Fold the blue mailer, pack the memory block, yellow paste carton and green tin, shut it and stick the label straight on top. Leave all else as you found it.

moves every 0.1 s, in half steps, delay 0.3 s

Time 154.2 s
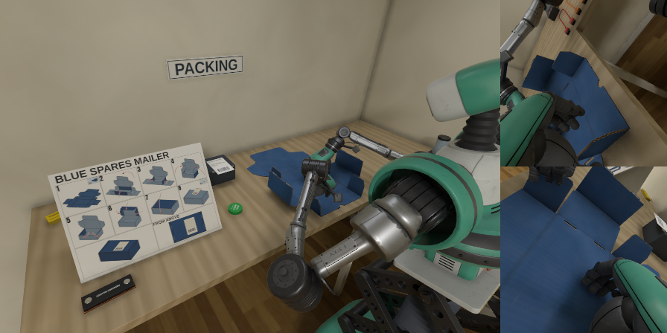C532 R581661491499600501412500452074t515501624i521592625m504588624r488592622l472593608e677631475 L568648438481594529417500444061t515485624i521401626m504417625r488413622l472396602e532626337

L497510505m500505500r500505500
L497508503t500499500m500505500r500505500
L497510503t500498500m500505500r500505500
L497510503m500505500r500505500
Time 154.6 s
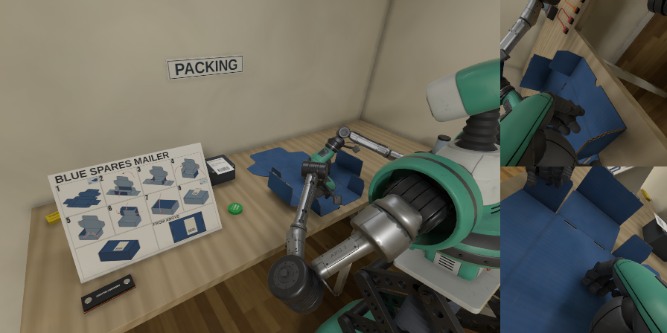C532 R581661491499600501412500452074t515501624i521592625m504588624r488592622l472593608e677631475 L568650438481594529417500444056t515483624i521400626m504423625r487419622l472396602e532626337

L497510505m500505500r500506500
L497510505t499499500m500505500r500506500
L499510503t499499500m500505500r500506500
Lt500498500m500505500r500506500
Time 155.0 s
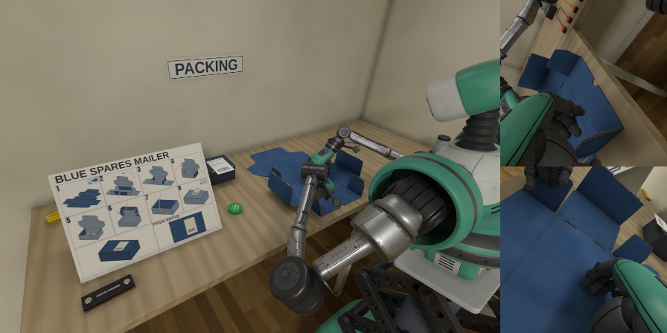C532 R581661491499600501412500452074t515501624i521592625m504588624r488592622l472593608e677631475 L568651438481594529417500444051t516481624i521400626m504429625r487425622l472396602e533627336

Lm500505500r500506500
L497502505t500498500m500505500r500506500
Lm500505500r500506500
Lt500498500m500505500r500506500
